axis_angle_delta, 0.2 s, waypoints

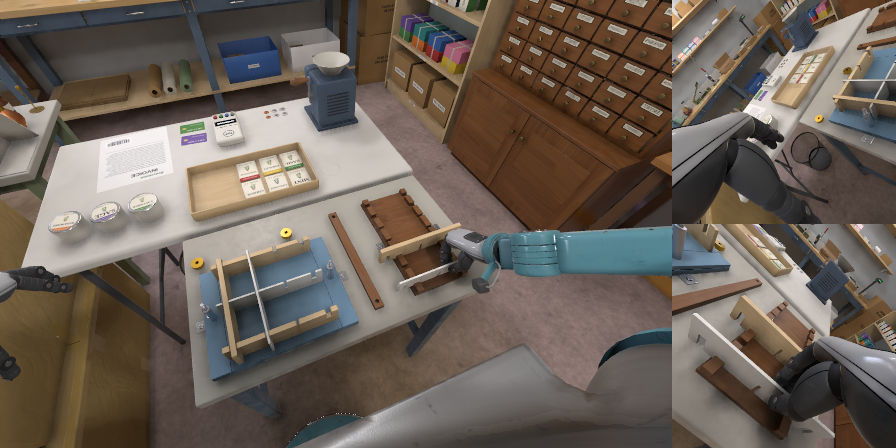R 352 -393 45, 0 0 -100, 100 1 0, 0, tips 15 38 124, 24 53 125, 7 53 125. L 413 313 218, 1 0 -100, -94 34 0, 96, tips 15 12 123, 21 -106 124, 4 -106 125. Base. Camera 133 -27 622, 58 -22 -79, -36 -93 0

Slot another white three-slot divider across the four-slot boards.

right position: 0.0 0.0 0.0; gripper: 0.0; thumb: 0.2 1.6 -0.7; index: -0.2 -0.8 -0.3; middle: -0.1 -0.8 -0.4
left position: 0.0 0.0 0.0
base: 0.0 0.0 0.0
